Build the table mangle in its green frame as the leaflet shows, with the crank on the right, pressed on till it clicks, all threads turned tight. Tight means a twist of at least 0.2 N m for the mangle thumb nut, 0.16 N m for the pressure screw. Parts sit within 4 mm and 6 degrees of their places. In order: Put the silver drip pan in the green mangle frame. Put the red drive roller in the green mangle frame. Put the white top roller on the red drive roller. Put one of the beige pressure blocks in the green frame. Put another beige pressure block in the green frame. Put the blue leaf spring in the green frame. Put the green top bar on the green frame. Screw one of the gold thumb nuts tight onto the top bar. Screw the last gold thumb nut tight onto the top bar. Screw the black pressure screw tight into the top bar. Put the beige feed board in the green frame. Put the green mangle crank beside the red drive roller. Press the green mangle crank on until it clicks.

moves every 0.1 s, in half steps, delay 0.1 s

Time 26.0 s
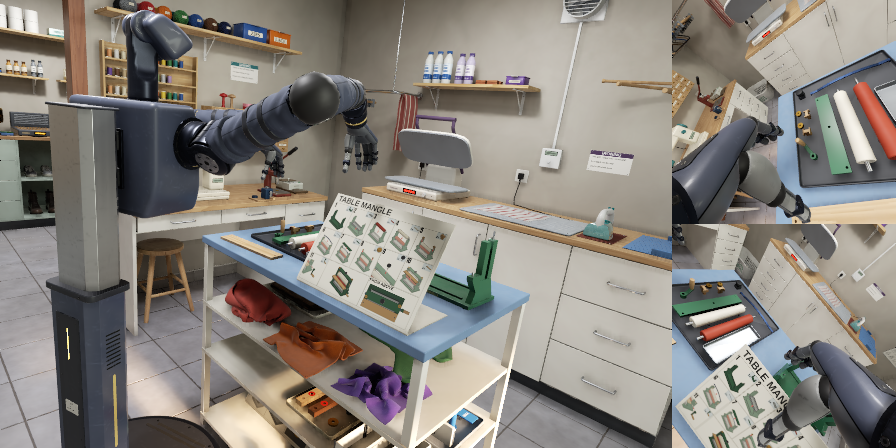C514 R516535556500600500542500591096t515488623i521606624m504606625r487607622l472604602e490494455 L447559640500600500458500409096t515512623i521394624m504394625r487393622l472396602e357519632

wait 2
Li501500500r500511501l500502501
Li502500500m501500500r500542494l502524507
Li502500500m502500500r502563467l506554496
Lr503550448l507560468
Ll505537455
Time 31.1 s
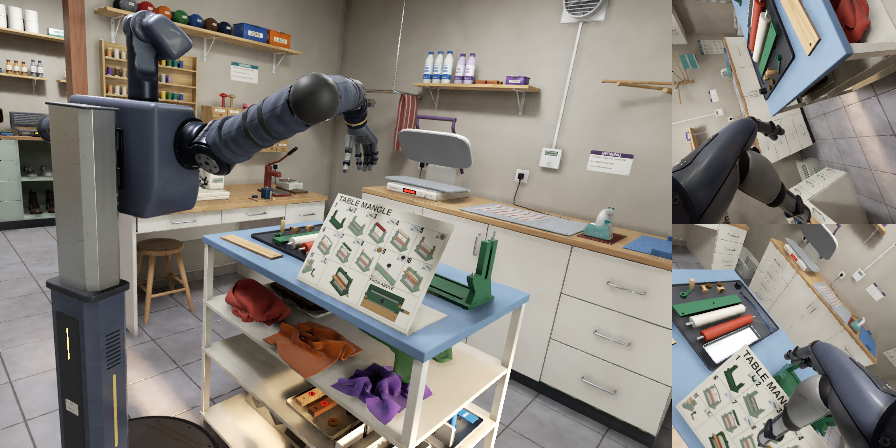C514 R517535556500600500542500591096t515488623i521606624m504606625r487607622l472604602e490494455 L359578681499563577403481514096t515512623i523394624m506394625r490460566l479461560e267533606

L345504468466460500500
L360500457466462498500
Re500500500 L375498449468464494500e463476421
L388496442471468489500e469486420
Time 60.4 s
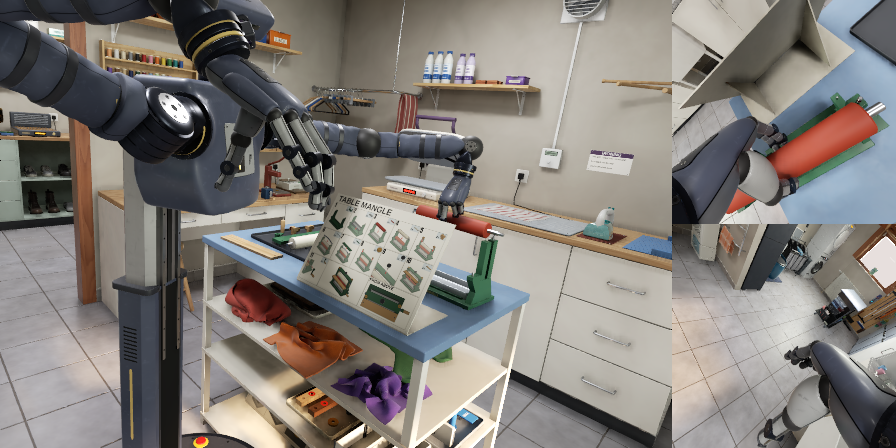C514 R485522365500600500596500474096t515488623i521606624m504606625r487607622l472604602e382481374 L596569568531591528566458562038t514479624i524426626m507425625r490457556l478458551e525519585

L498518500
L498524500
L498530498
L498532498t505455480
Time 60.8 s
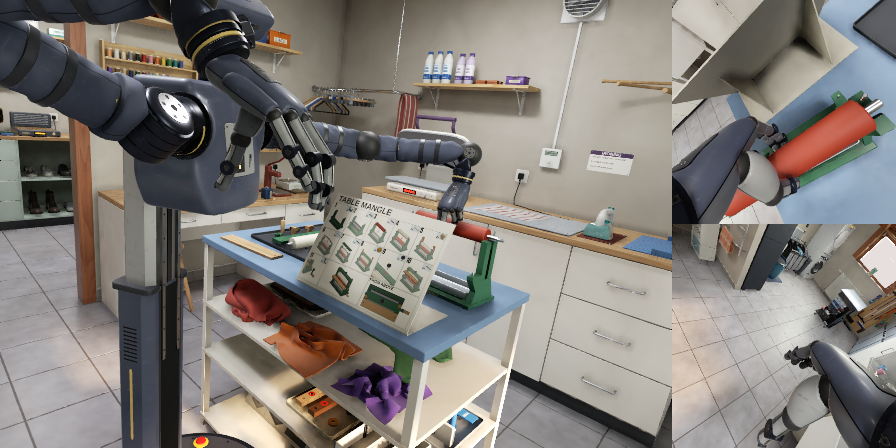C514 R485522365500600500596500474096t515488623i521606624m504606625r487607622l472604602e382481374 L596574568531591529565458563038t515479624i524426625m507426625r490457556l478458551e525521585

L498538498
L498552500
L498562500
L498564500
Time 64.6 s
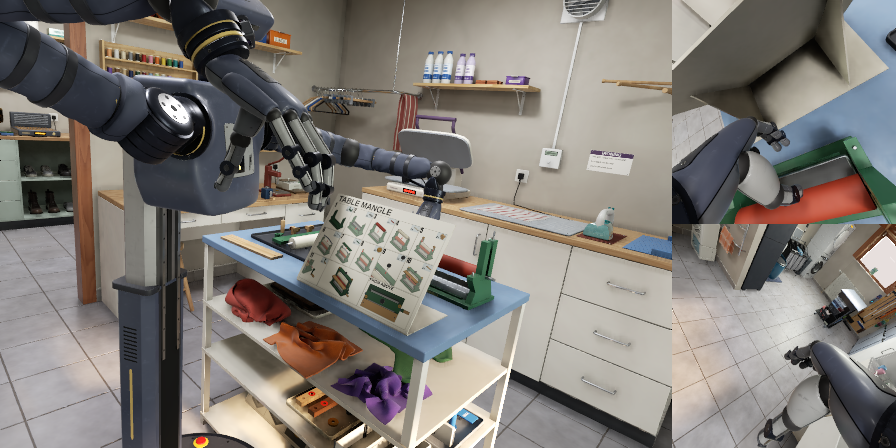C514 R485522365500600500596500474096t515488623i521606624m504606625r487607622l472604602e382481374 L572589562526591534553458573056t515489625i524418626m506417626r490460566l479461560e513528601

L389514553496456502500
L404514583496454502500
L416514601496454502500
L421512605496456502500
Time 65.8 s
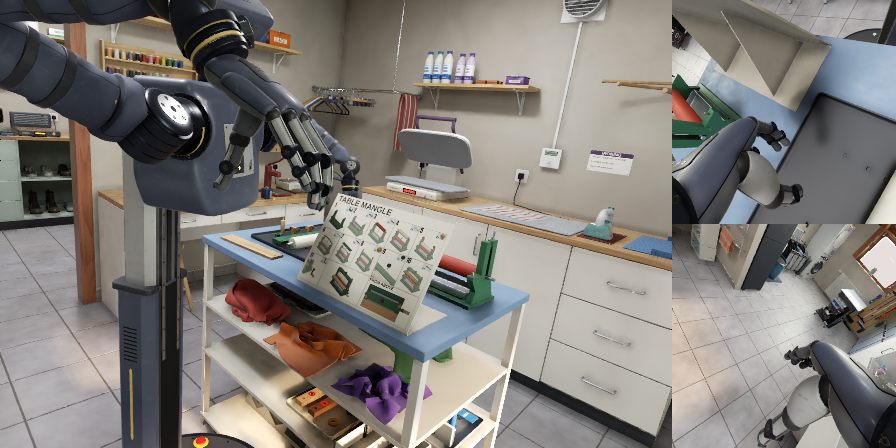C514 R485522365500600500596500474096t515488623i521606624m504606625r487607622l472604602e382481374 L514597622488593534466464587056t515489625i524418626m506417626r490460566l479461560e453497628

L425512606498456500500e448490494
L428512600500458500500e456504497
L440516584498466500500e468510498
L454522563498474500500e484512500
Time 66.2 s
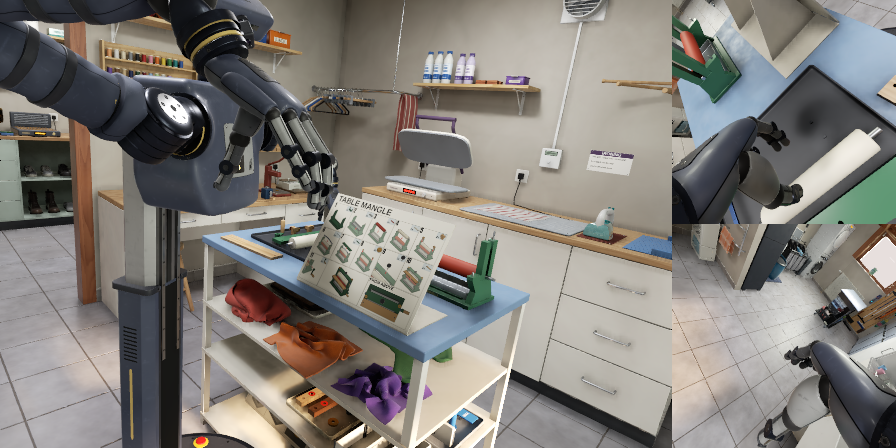C514 R485522365500600500596500474096t515488623i521606624m504606625r487607622l472604602e382481374 L497600644478594527440466572056t515489625i524418626m506417626r490460566l479461560e442495628

L473528537500486500500e500518504
L490530517502494500500e507518505
L500520504
hold
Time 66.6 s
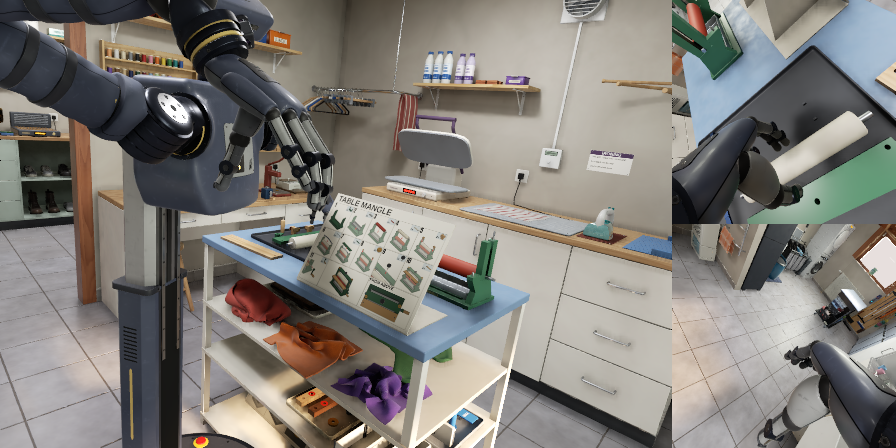C514 R485522365500600500596500474096t515488623i521606624m504606625r487607622l472604602e382481374 L492606651476594524433466566056t515489625i524418626m506417626r490460566l479461560e440499628

hold
hold
L500510498500500502500
L502524498
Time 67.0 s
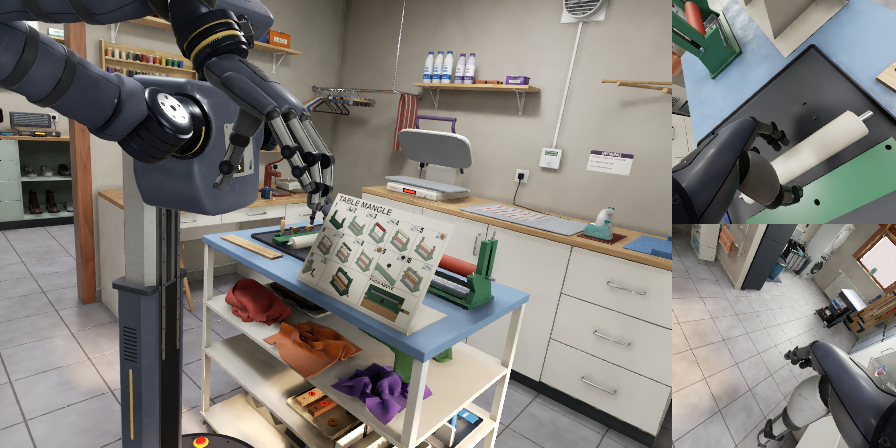C514 R485522365500600500596500474096t515488623i521606624m504606625r487607622l472604602e382481374 L492606651476594525433466566056t515489625i524418626m506417626r490460566l479461560e440499628

L504540500
L502548500
L500544500
L500532500
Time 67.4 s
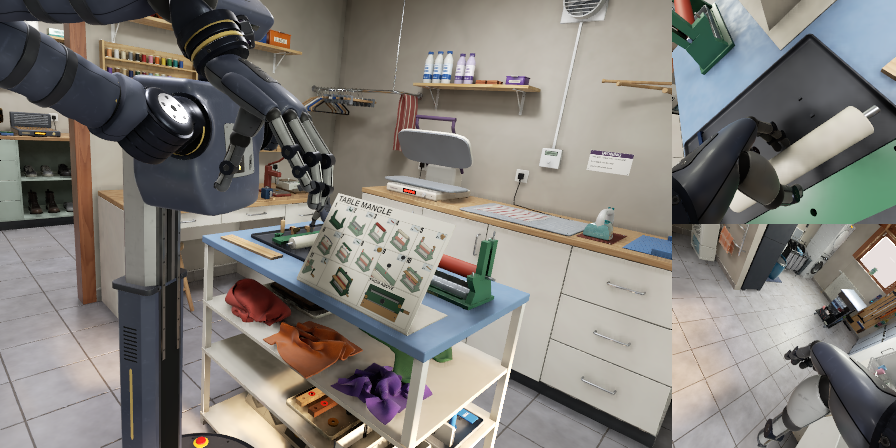C514 R485522365500600500596500474096t515488623i521606624m504606625r487607622l472604602e382481374 L493615650475594524434465566056t515489625i524418626m506417626r490460566l479461560e444504629

L500516500
hold
Li499499500
L500502500t500496500i499504500m500505500
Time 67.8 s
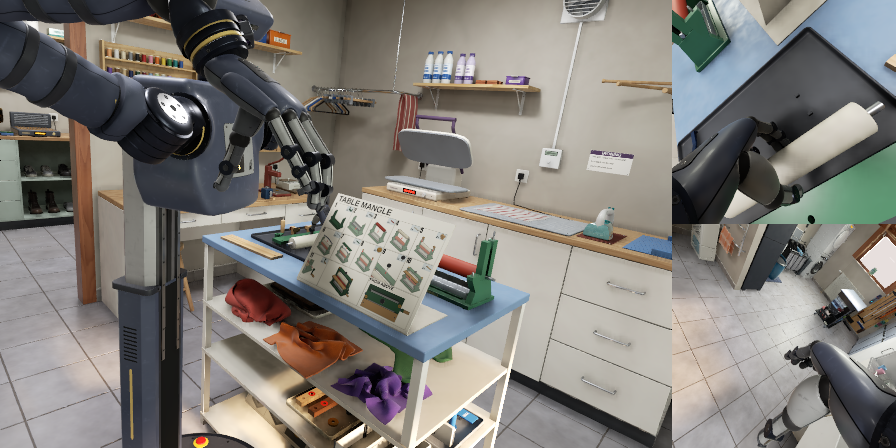C514 R485522365500600500596500473096t515488623i521606624m504606625r487607622l472604602e382481374 L493618650475594524434465566056t515489625i524419626m506418626r490460566l479461560e447506630

Lt500488500i500512500m500512500
Li500512500m500512500
Lt500493500i500506500m500506500
Lt500492498i499505498m500504498r500500499
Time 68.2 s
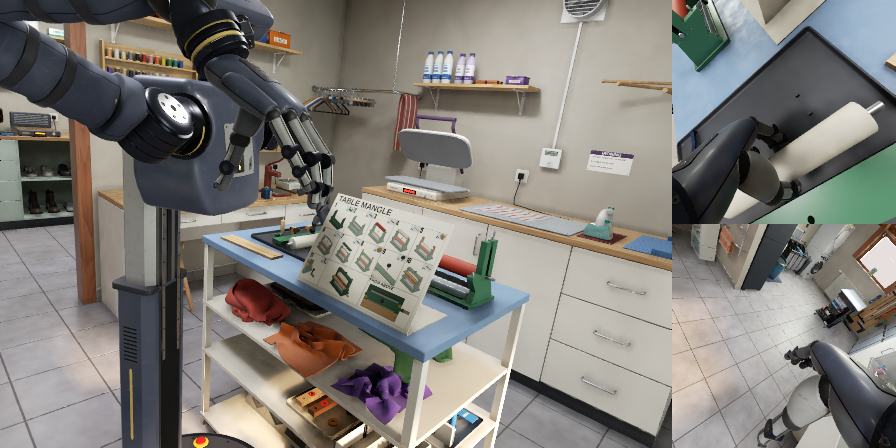C514 R485522365500600500596500474096t515488623i521606624m504606625r487607622l472604602e382481374 L493618650475594524434465566042t515483625i524427626m506426626r490460566l479461560e447506630

Lt502473493i498513496m500512495r500500497l500500498
Lt504457484i498522494m499520492
Lt505454481i498525493m499523491r500500497l501500497
Lt505454480i497526492m499524490r500500497
Lt505455481r500500497l501500498
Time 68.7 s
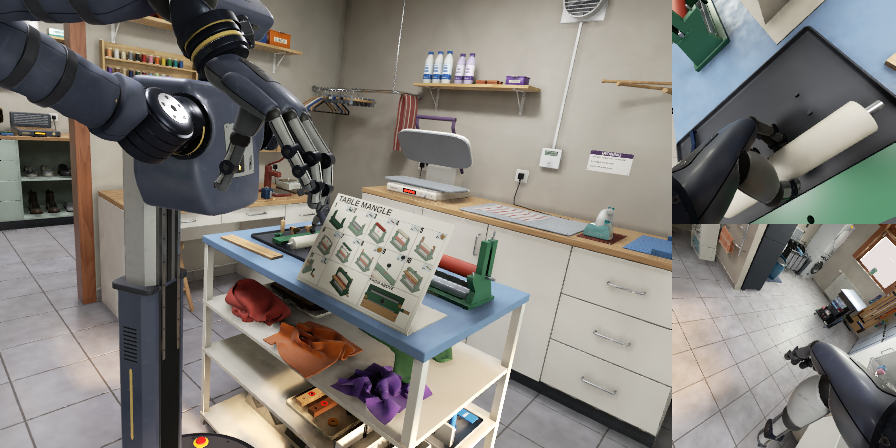C514 R485522365500600500596500474096t515488623i521606624m504606625r487607622l472604602e382481374 L493619650475594524434465566038t515480624i524427625m506427625r490460563l479461558e447506630

Lr500500497l500500498
Lr500500497l500500498
hold
Lr500499497l500499498
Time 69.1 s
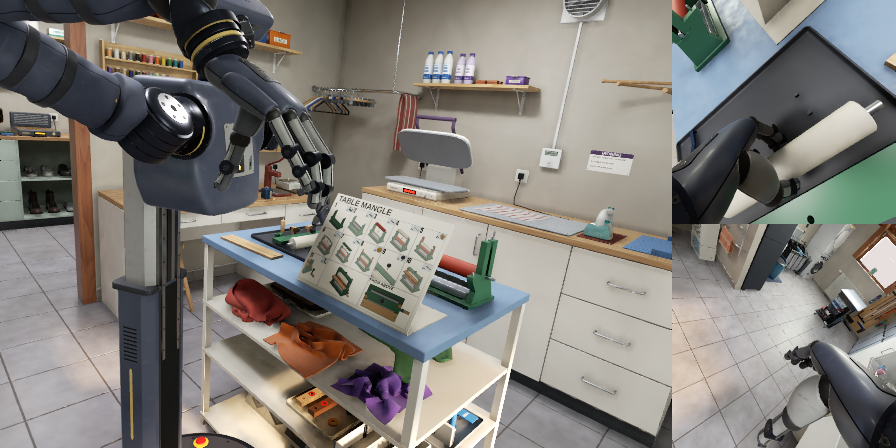C514 R485522365500600500596500474096t515488623i521606624m504606625r487607622l472604602e382481374 L493619650475594524434465566038t515480624i523427625m506427625r491460560l479461555e447506630

hold
hold
L500498498r499499499l500499498
hold
hold
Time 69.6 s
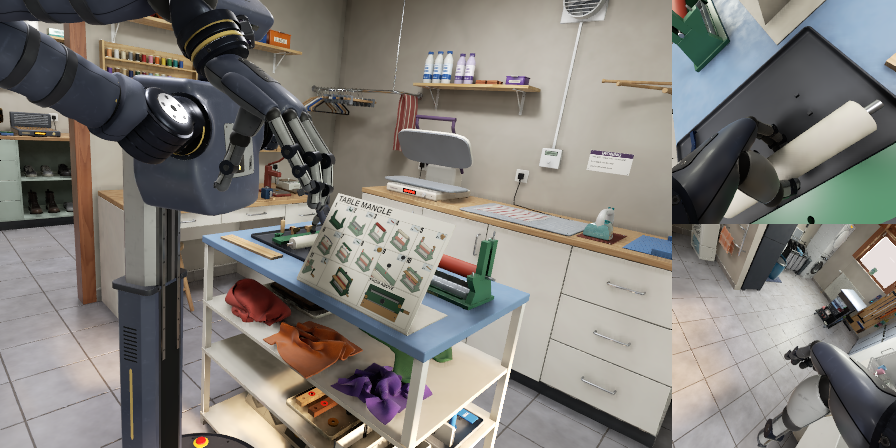C514 R485522365500600500596500474096t515488623i521606624m504606625r487607622l472604602e382481374 L493619650475594524434465566038t515480624i523427625m506427625r490459557l479459552e447506630

L500482500r500498499
L500464498
L505440495
L514420488498496498500
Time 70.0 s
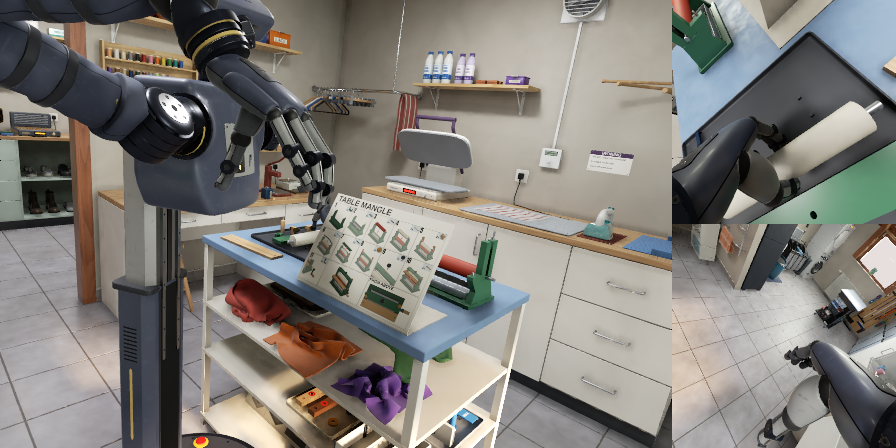C514 R485522365500600500596500474096t515488623i521606624m504606625r487607622l472604602e382481374 L493614650475594524434465566038t515480624i523427625m506427625r490457556l478459551e445504629

L531418473498486496500
L551424458498476496500
L571428444499470494500
L584428437497466492500
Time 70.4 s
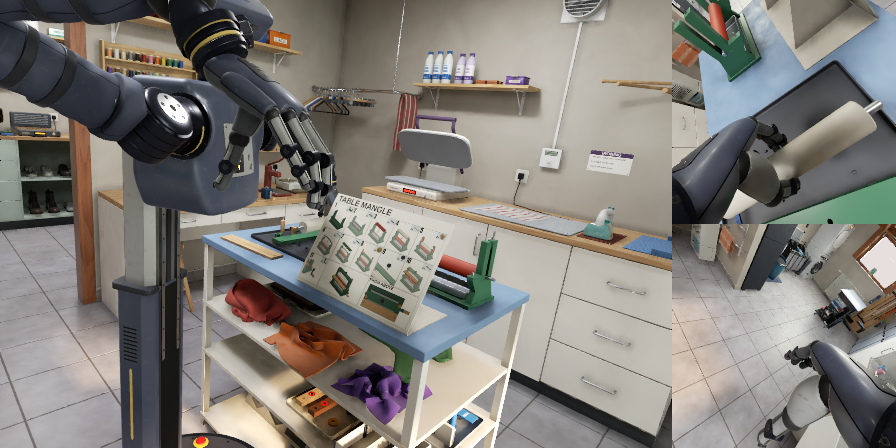C514 R485522365500600500596500473096t515488623i521606624m504606625r487607622l472604602e382481374 L501597643475595520425468558038t515480624i523427625m506427625r490457556l478459551e440495627

L586428434497464492500
L585428431497464492500e532452488
L585426431497464492500
L585426431497464492500
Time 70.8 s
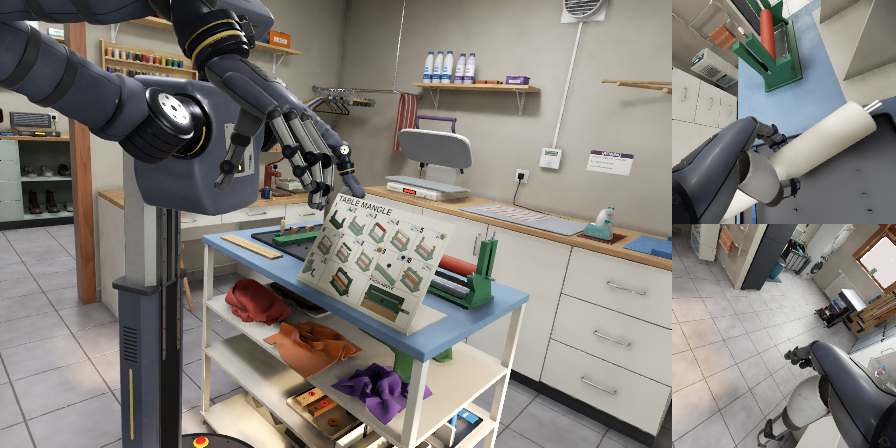C514 R485522365500600500596500473096t515488623i521606624m504606625r487607622l472604602e382481374 L520582629477596512411474536038t515480624i523427625m506427625r490457556l478459551e445486625

L584424433497464490500
L586426434497462490500
L587426432497462490500
L587428430497462490500e560456471
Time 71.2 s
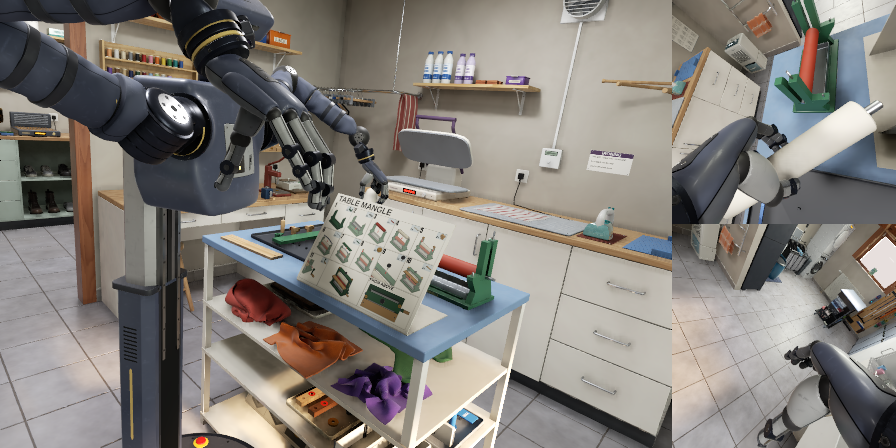C514 R485522365500600500596500473096t515488623i521606624m504606625r487607622l472604602e382481374 L539567614481598505403480511038t515480624i523427625m506427625r490457556l478459551e455476621

L589434428497462490500e568456466
L591446426497460490500e580460457
L596462423499458490500e595462445
L600478419501458488500e607464430
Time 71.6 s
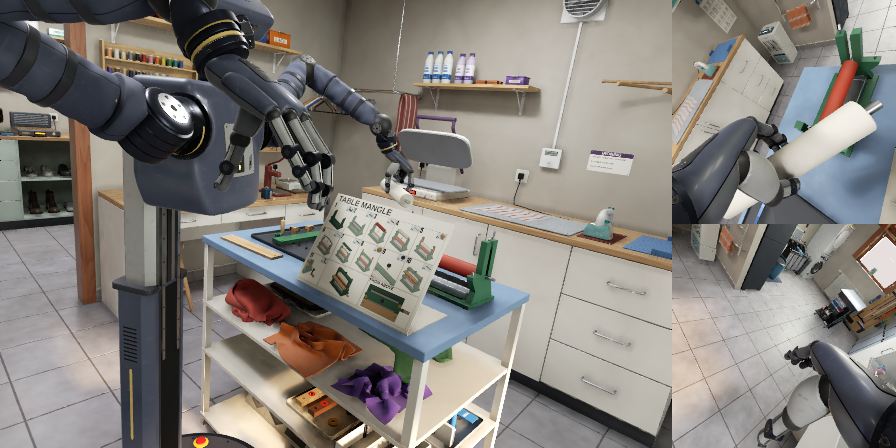C514 R485522365500600500596500473096t515488623i521606624m504606625r487607622l472604602e382481374 L558555598486599499403486482038t515480624i523427625m506427625r490457556l478459551e470467614

L600496417501458488500e616480423
L600512417501458488500e614514437
L598522419503458488500e611546449
L593526426503460488500e603558450
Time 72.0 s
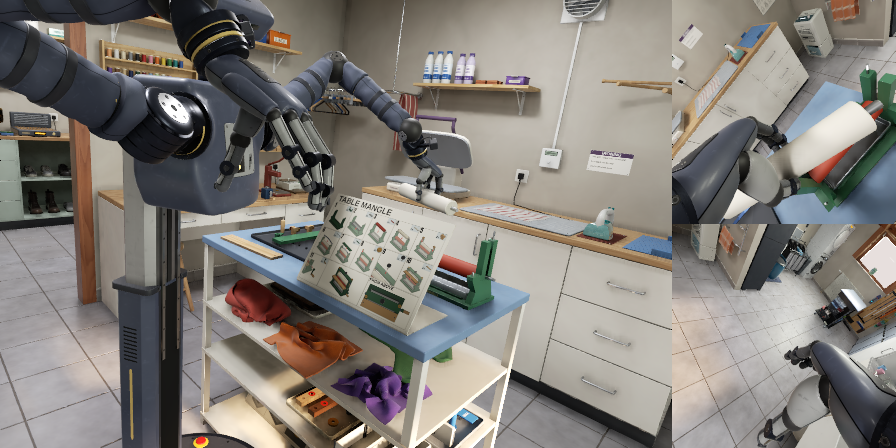C514 R485522365500600500596500473096t515488623i521606624m504606625r487607622l472604602e382481374 L580557580494600498412494453038t515480624i523427625m506427625r490457556l478459551e495464599

L576530440503466490500t504455481e586558452
L556532456501474492500e566546453
L531532475501486494500
L511526489500494496500
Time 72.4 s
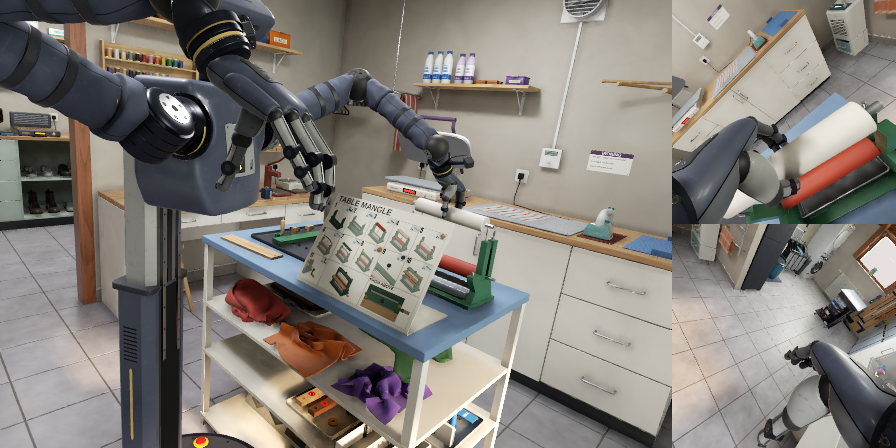C514 R486522365500600500596500473096t515488623i521606624m504606625r487607622l472604602e382481374 L596565568499600500424499434038t515480624i523427625m506427625r490457556l478459551e514476588

L500512500
hold
hold
hold
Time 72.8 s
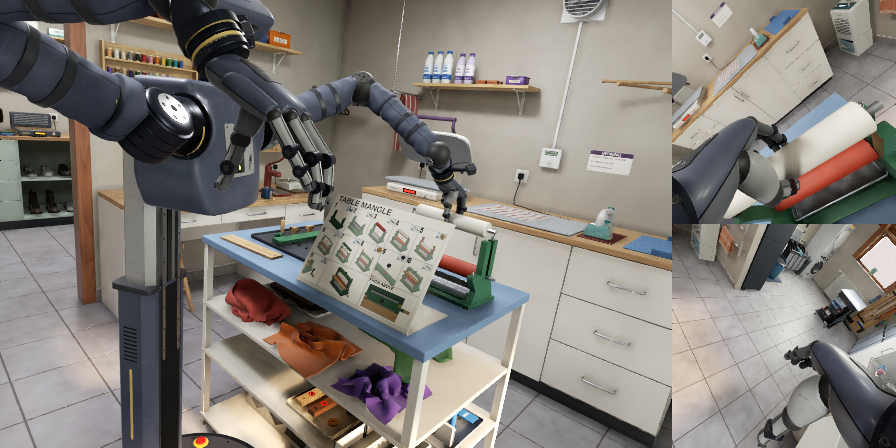C514 R485522365500600500596500473096t515488623i521606624m504606625r487607622l472604602e382481374 L596568568500600500426500433038t515480624i523427625m506427625r490457556l478459551e517478585

hold
hold
hold
L496494500
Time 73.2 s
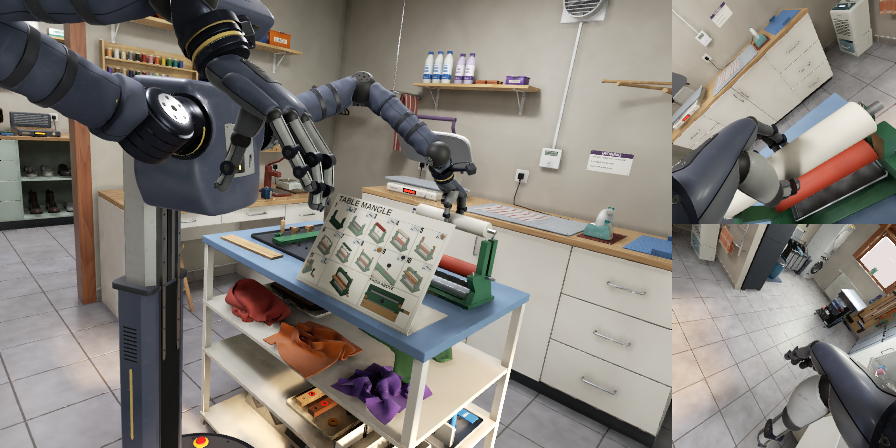C514 R485522365500600500596500473096t515488623i521606624m504606625r487607622l472604602e382481374 L597568568500600500425500433038t515480624i523427625m506427625r490457556l478459551e517478585

hold
L498496500
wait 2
L500504500498500500500
L500512502498500498500
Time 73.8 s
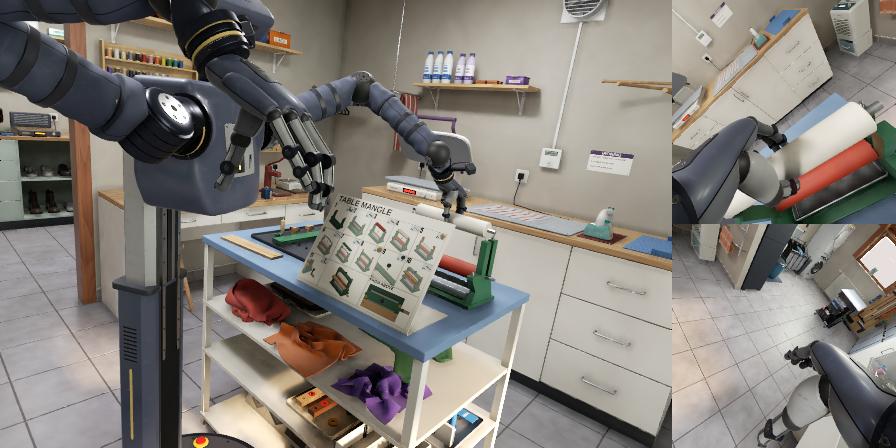C514 R485522365500600500596500474096t515488623i521606624m504606625r487607622l472604602e382481374 L596568568500600500425500433038t515480624i523427625m506427625r490457556l478459551e517478585

L500520502498500498500
L498526500
L498528500
L498528500
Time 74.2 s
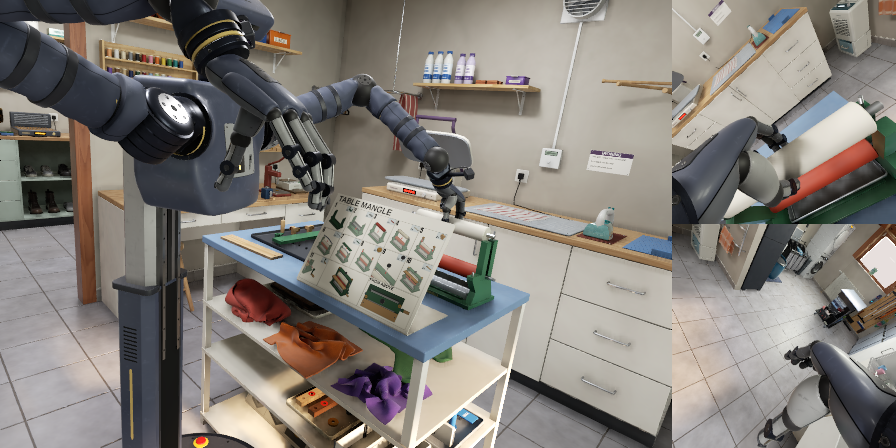C514 R485522365500600500596500474096t515488623i521606624m504606625r487607622l472604602e382481374 L596573568501600499425500433038t515480624i523427625m506427625r490457556l478459551e518480585

L498534500
L498544498
L498552498
L500552500
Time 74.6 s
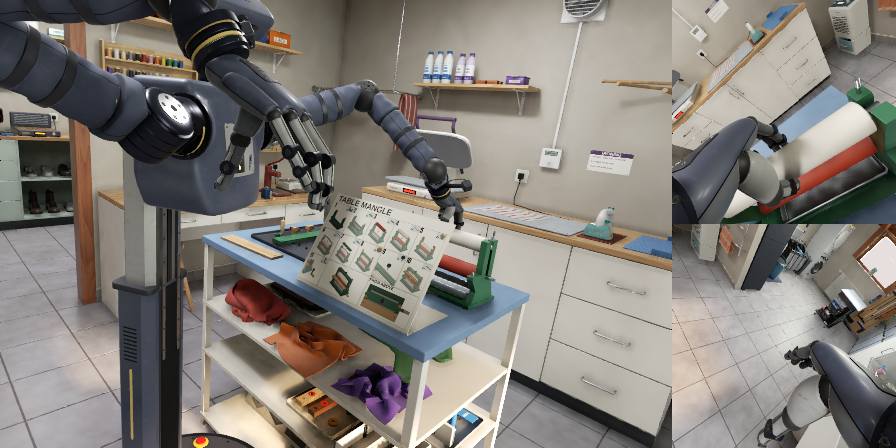C514 R485522365500600500596500474096t515488623i521606624m504606625r487607622l472604602e382481374 L596582568501600499425500433038t515480624i523427625m506427625r490457556l478459551e521484584

L500538500
L498520500
L498506500
hold
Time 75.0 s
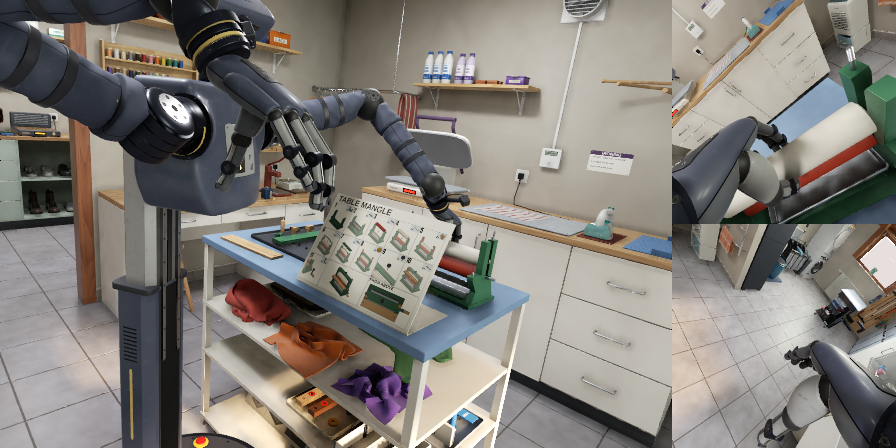C514 R486522365500600500596500474096t515488623i521606624m504606625r487607622l472604602e382481374 L597591568501600499425500433038t515480624i523427625m506427625r490457556l478459551e524489582

hold
hold
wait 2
L498500500t501475493i500514497m499513496
Lt499500500i500501500m500501500
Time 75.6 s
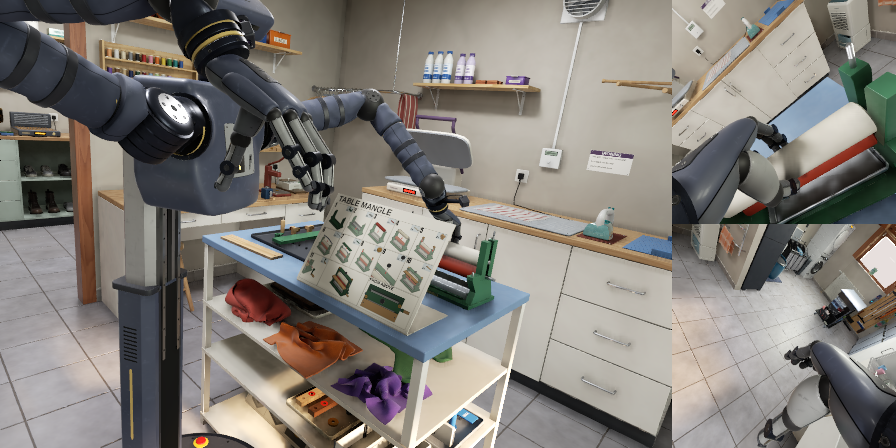C514 R485522365500600500596500473096t515488623i521606624m504606625r487607622l472604602e382481374 L596591568501600499425500433038t515480624i523427625m506427625r490457556l478459551e524490582

Lt500501500i500498500m500499500
Lt500502500i499497500m500497500
Lt500502500i499497500m500497500
Lt500508500i500493500m500493500r500501502l500501501
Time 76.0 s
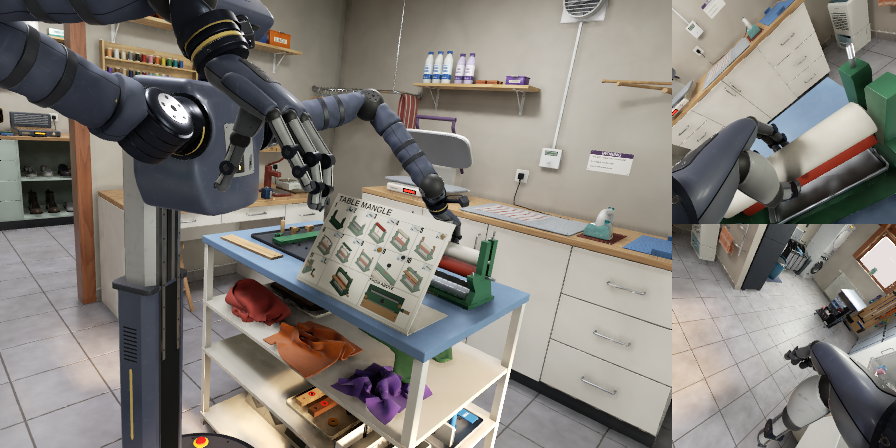C514 R485522365500600500596500474096t515488623i521606624m504606625r487607622l472604602e382481374 L596591568501600499425500433044t515483624i523424626m506425626r490457556l478459551e524490582

Lt500507500m500493500r500504503l500502505
Lt500503500i501497500m500497500r500501505l500501504
Lr500501503
Lr500499505l501500502
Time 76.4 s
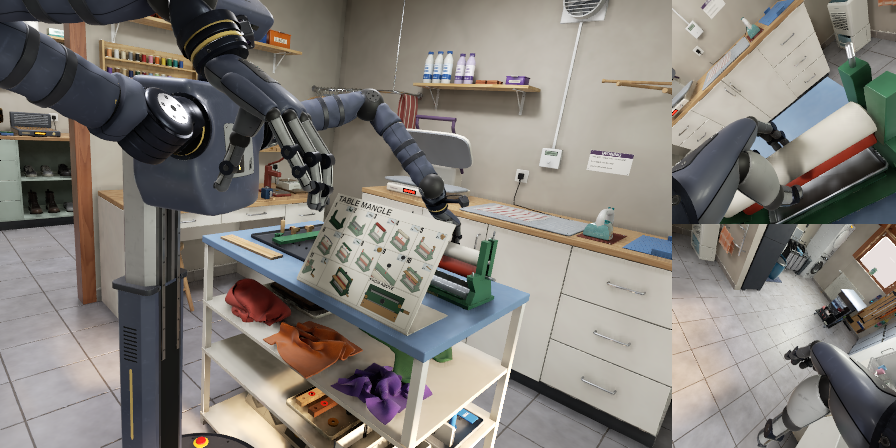C514 R485522365500600500596500474096t515488623i521606624m504606625r487607622l472604602e382481374 L596591568501600499425500433057t514490625i523418626m506418626r490460559l478460555e524490582

Lt500499500
Ll500500502
Lr500500502l500500502
hold
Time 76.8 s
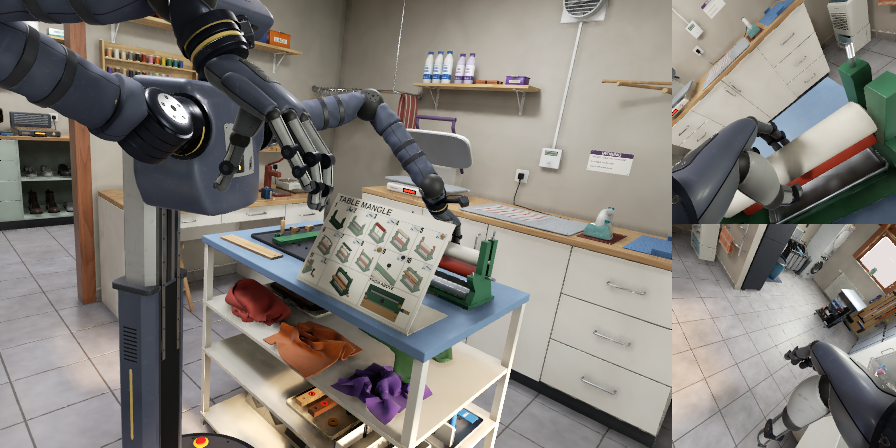C514 R485522365500600500596500474096t515488623i521606624m504606625r487607622l472604602e382481374 L596591568501600499425500433055t515488625i524418626m506419626r490459564l478460557e524490582

Ll500500502
Lr500501501
Ll501500501
hold
L502500500
hold
L500500500
hold
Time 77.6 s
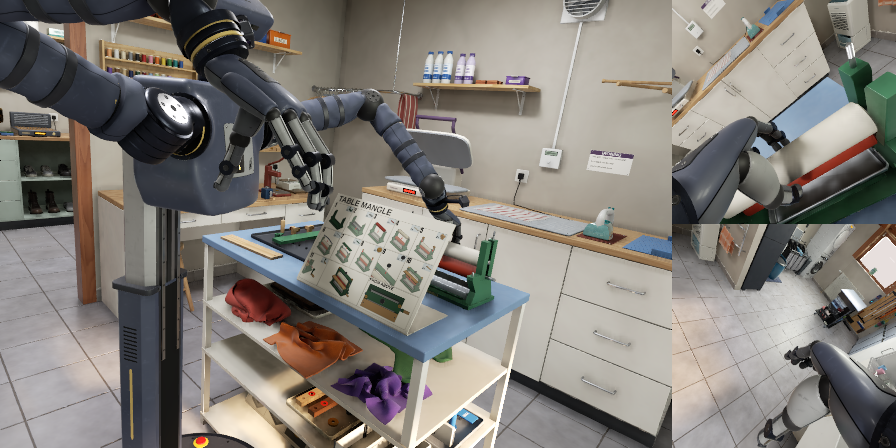C514 R485522365500600500596500474096t515488623i521606624m504606625r487607622l472604602e382481374 L596591568501600499425500433055t515488625i524418626m506419626r490460566l479460559e524490582

L500498502
L500486502
L500468500
L496442500502502502500
L489422505504504502500t500496500i500504500m500505500
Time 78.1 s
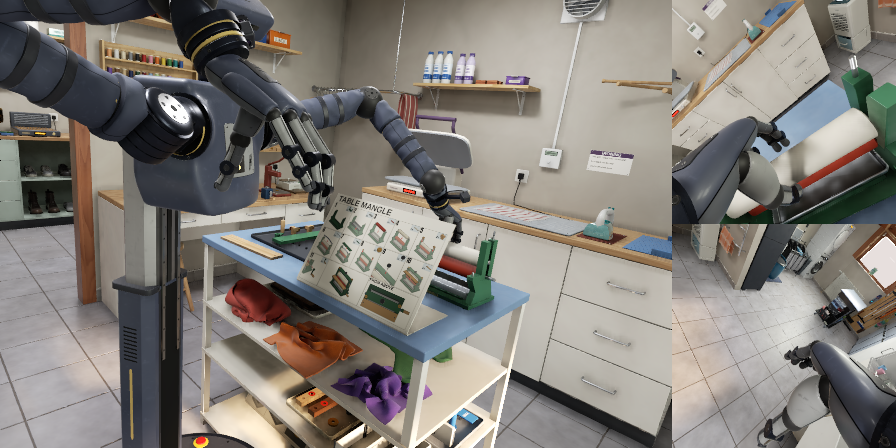C514 R485522365500600500596500474096t515488623i521606624m504606625r487607622l472604602e382481374 L597586568501600499425500434055t515488625i524419626m506419626r490460566l479460559e523488582

L468420514509512509500t500495500i500505500
L445428524514520516500i500505500m500505500
L426432533520528520500t500496500i500504500m500503500
L413432540525536525500t501495499i500503499m500503499e432448544
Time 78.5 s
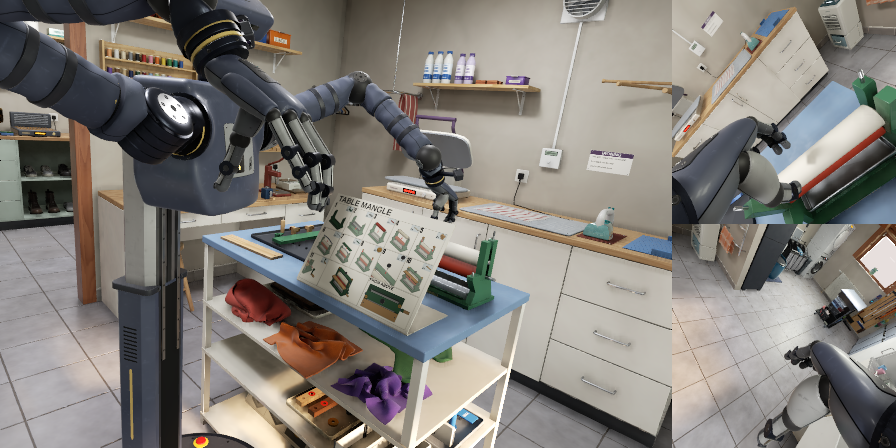C514 R485522365500600500596500474096t515488623i521606624m504606625r487607622l472604602e382481374 L588570572494600507418499442045t515484625i524424626m506424626r490460566l479460559e514478589

L406432543527538527500t501482497i499509499m500509498r500500498l500500498e424450543
L406436547525538529500t500497500i500502500m500502500r499500500l500501500e418458547
L410446562523542529500t500504501i500498501m500498501r500500501e409476556
L416458579519544528500r500500501l500500501e402492563
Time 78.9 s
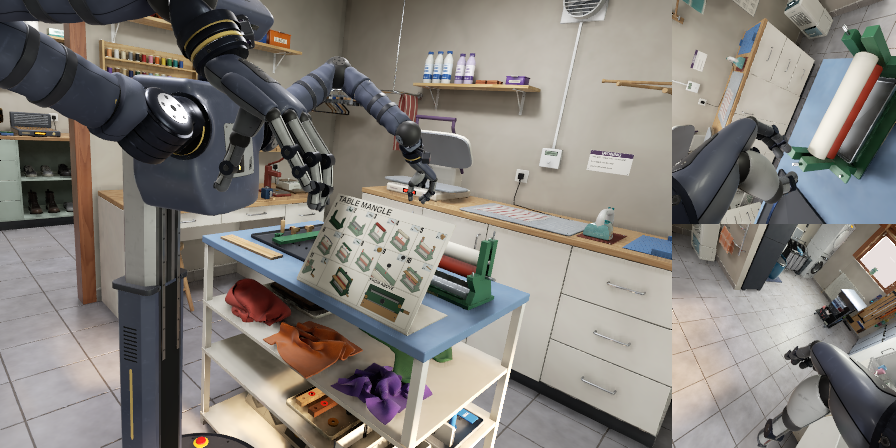C514 R485522365500600500596500474096t515488623i521606624m504606625r487607622l472604602e382481374 L567555583481594529406491467030t515474624i523429625m506429625r490460565l479461559e498467599

L428478596511546527500i500498500e397512568
L443496610503546527500e402522561
L460514618497544524500e418528549
L472526620494542519500e437532537
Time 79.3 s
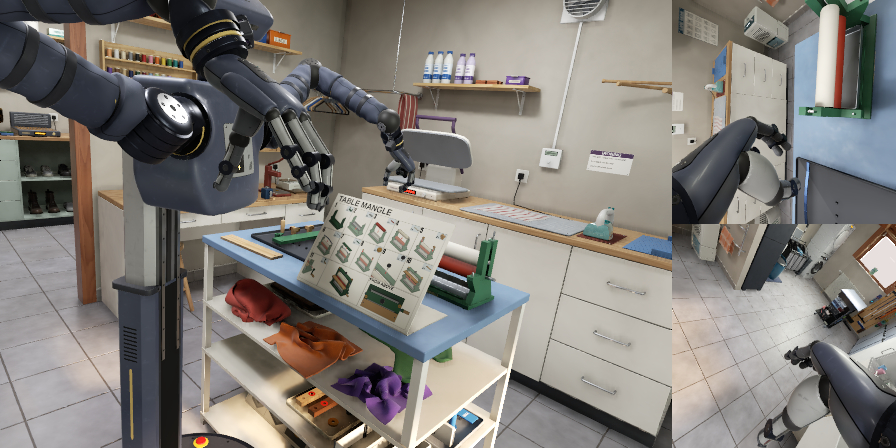C514 R485522365500600500596500474096t515488623i521606624m504606625r487607622l472604602e382481374 L553551605476588542403474499040t515481625i523426626m506426626r490460566l479461559e476469613

L474536618490540517500e452538533
L470540617490540515500e460542530
L457546610489542511500e459540525
L440552600489542507500
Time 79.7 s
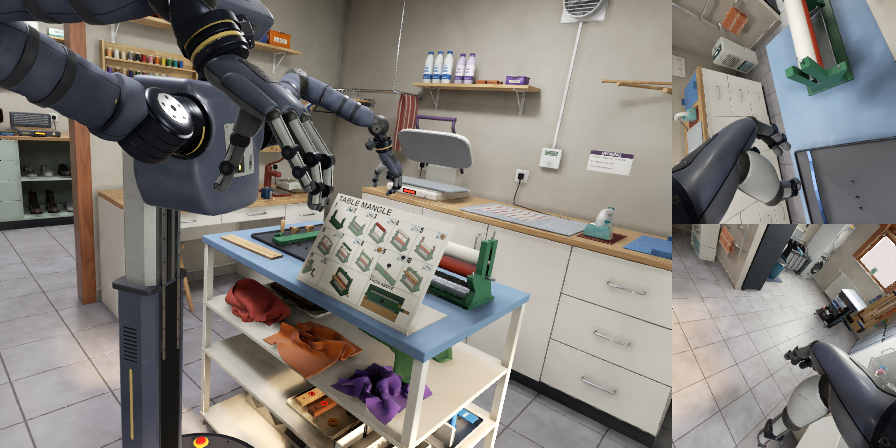C514 R485522365500600500596500474096t515488623i521606624m504606625r487607622l472604602e382481374 L547559630479588542412464530040t515481625i523426625m506426626r490460566l479461559e464477621

L421554585490540501500
L407556572488538497500
L398556560489534493500
L395558554491530489500
